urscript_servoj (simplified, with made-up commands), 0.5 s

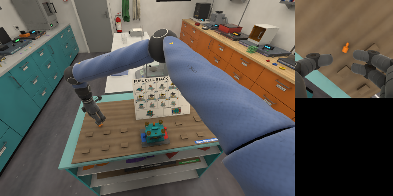R joints 96 -10 -110 82 -70 8 -47, 681 302 84, 1 0 -100, -65 -76 0, 37, tips 0 -34 161, 15 27 160, -15 26 159. Torso joints 771. Base. Head -4 42. Camera 141 -6 753, 74 -5 -67, -6 -100 0
servoj([1.6778, -0.1788, -1.9191, 1.4231, -1.2248, 0.1444, -0.8169])
rq_move(192)
set_thumb([0.000, -0.034, 0.161])
set_index([0.015, 0.027, 0.160])
set_middle([-0.015, 0.026, 0.159])
set_torso([0.771])
set_base([0.000, 0.000, 0.0000])
set_head([-0.0632, 0.7327])

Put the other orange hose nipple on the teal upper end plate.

servoj([1.6424, -0.1595, -1.8977, 1.4315, -1.2436, 0.0973, -0.6090])
rq_move(202)
set_thumb([0.000, -0.028, 0.158])
set_index([0.015, 0.026, 0.159])
set_base([0.000, 0.000, 0.0003])
set_head([-0.0657, 0.7327])
